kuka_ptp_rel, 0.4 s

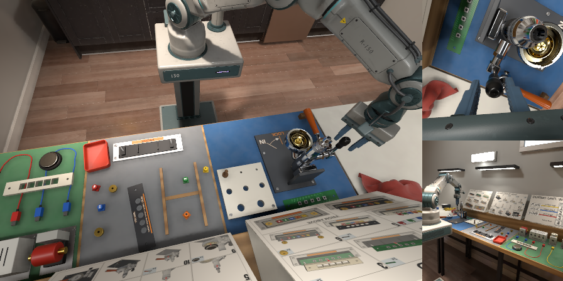R joints -41 56 -10 51 9 73 91, 606 408 201, -1 0 -100, -85 -53 0, 37. Torso joints 566. Base. Camera 826 -71 707, -48 14 -87, 18 98 6

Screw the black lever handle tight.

PTP_REL {A1 3.37, A2 -0.26, A3 8.42, A4 0.11, A5 -7.71, A6 -0.36, A7 -41.73}
